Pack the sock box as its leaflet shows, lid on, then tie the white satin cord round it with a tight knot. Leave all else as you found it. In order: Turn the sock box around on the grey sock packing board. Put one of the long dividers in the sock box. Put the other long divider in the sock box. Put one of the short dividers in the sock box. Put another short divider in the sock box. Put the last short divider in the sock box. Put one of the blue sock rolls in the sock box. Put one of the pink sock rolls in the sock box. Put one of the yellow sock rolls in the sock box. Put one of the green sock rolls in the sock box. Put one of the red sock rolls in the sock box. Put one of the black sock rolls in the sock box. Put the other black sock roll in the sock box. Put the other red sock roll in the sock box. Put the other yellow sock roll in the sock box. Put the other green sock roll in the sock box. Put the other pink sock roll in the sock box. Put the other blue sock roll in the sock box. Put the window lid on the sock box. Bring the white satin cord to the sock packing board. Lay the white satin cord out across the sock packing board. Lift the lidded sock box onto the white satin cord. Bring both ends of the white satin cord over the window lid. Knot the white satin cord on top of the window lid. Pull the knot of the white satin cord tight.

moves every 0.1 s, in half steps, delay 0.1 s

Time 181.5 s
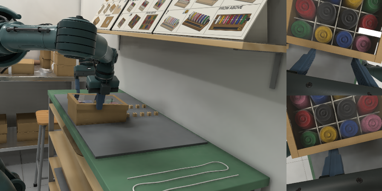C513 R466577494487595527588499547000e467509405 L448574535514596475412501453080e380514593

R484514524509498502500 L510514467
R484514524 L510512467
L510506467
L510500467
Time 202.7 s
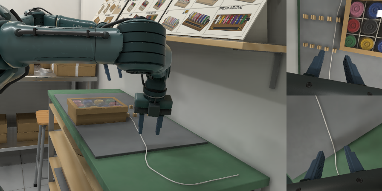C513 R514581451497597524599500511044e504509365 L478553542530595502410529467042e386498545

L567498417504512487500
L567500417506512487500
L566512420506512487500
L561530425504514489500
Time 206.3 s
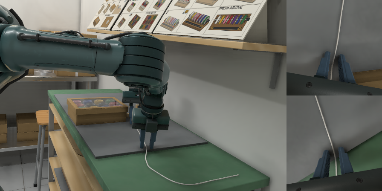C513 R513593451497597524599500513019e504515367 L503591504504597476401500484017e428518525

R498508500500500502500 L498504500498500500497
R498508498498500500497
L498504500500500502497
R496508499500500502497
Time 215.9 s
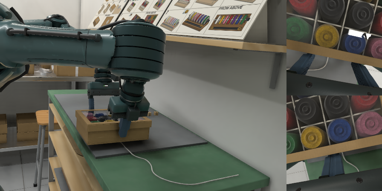C513 R493582444486595527589500546000e503510355 L475580482513595473411499455080e410503538

R482500522 L516498476
R482508522 L516506478
R482516522 L514512479
R482516522 L514512477
R482512522 L514512477
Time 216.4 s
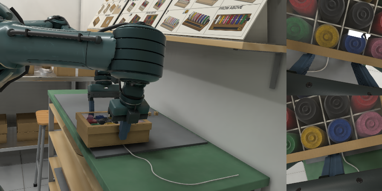C513 R493585444486595527589500546000e503512355 L475583482513595473411499455080e411505538

R482508522 L514508477
R482510524 L514514479
R482514524 L514518479
R482512524 L514512479
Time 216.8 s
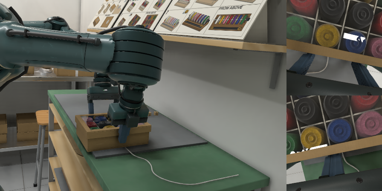C513 R493587443486595528589499547000e503513355 L475585482514595473411500455081e411506538

hold
hold
L509494476
R484494522
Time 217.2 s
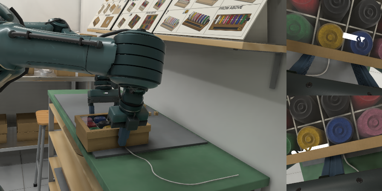C513 R493589443486595527588500547000e503514356 L476587482514595473411500454080e412507538

R488494513 L507494484
R493492504 L503492493
R498492492 L495494505
R506488478 L490492520
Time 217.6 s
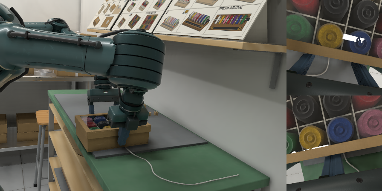C513 R493588443484594530588500548000e503514353 L475586482516594471411501455080e410507539

R515468471 L489478527
R519448474500504502509 L491460526500500500497
R533456479498514502500 L493458546502500502500
R548478484494526501515 L498466574507500505497
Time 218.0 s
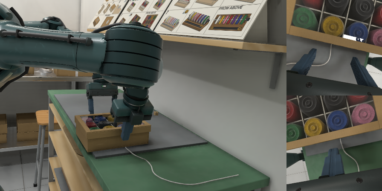C513 R497580437485594531590501544007e501511346 L473579489516594471411501454077e403505542

R560496486492534502500 L502486593509500506500e479486506
R565504487492538502508 L506500603511500506497
R567506487492538502500e501492504 L507508605514500507500
R567506487492538502508e501490506 L505510605514498507497
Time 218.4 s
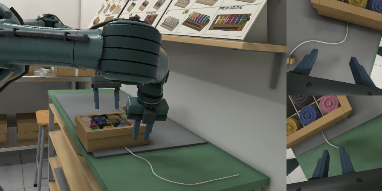C513 R511580434492596528598503518022e501510346 L474578510511597479411500454071e399503543

R565508487492538502500 L504510603513498506500
R564508485492538502508 L505508605513500506497
R566506485492536502500 L507508605514500507500
R567506487492536502505 L506508603514500507497
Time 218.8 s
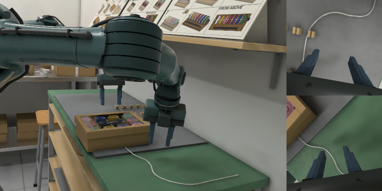C513 R525581431498597524599505490038e501509348 L475580533507599488411500454065e399505543

R567508487494538501500 L507508605513500506500
R564508485494538501500 L504508603513500506497e525502491
R564508485496538499500 L504506593511500506500e526504489
R567506487498538498500 L504504581511500506497
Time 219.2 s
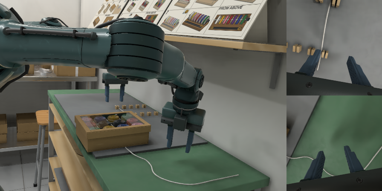C513 R537583429502598520594505466043e502509351 L476581552503600495411500454059e403506542

R567506487500538498500 L503504558
R567504487499538496500 L503504536504500501497
R567506487499538496500 L501502516504500501500
R567506487500538498500 L501500504502500502497
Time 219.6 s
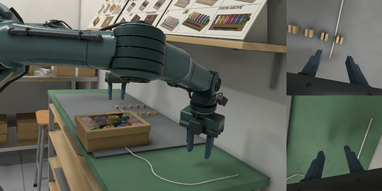C513 R553584426510598517578503438043e503511357 L477582563500600500411500454053e408509540

R566506485500538498500
R566506485499538496500 L500500502500500500497
R563506488497536496500
R557504489498532498500 L500500500500500498497
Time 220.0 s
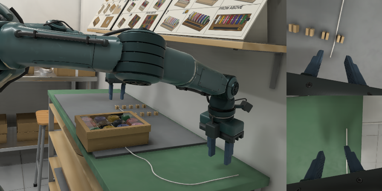C513 R566586423515598514561502420043e504513363 L477582564500600500411500454047e408509540

R543502491500524498500
R527504493500516498500
R514502497500508498500
R506500499
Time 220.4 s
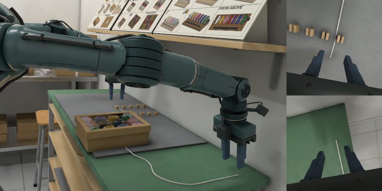C513 R574586421518598510547501411043e504516372 L477582563501600500411501454044e408509540

hold
hold
R497512496500500500497 L502514500500500502497
R495524493500502500500 L504528501500502502500
R492534491498502500497 L506538501500504502497
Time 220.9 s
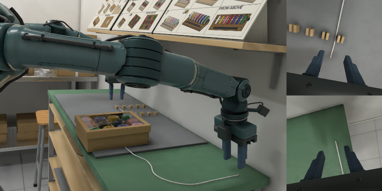C513 R574588421518598510546501411040e504517371 L477584563500600500411500454041e409510539

R495536493 L505540503500504500500
R497532495500502500497 L502534502500504500497
R498524498 L502524502
R500512500500500500497 L502512500502500500497
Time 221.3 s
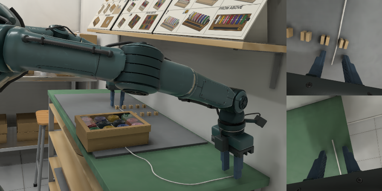C513 R573594419518598509545500411036e504519371 L478591564499600500410499456037e411514538

R500504500
R500502500500500500497 L498508498500500500497
hold
R498502502500500500497 L498506498498500502497
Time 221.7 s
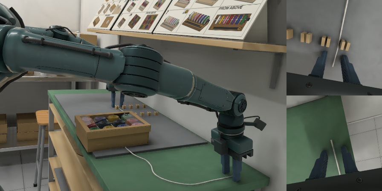C513 R573596419519598509545500411030e504520371 L479591564501600501410501456031e411514538

hold
R500502502500500500497 L498506498500500502497
hold
R500502502502500500497 L496508499498500500497
